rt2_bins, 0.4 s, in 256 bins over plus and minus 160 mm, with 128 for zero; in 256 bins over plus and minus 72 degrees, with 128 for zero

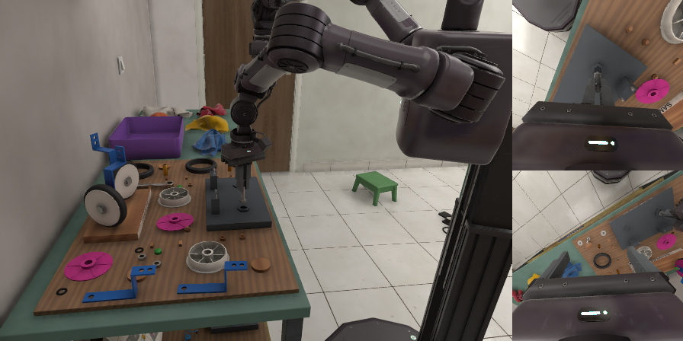R 549 -185 350, 0 0 -100, 0 100 0, 110. L 521 98 109, 0 0 -100, 63 77 0, 8. Base. Camera 247 920 531, 25 -88 -40, -96 -29 2

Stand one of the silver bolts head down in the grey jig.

0 128 128 128 128 128 128 0 126 130 112 128 128 128 242 128 128 128
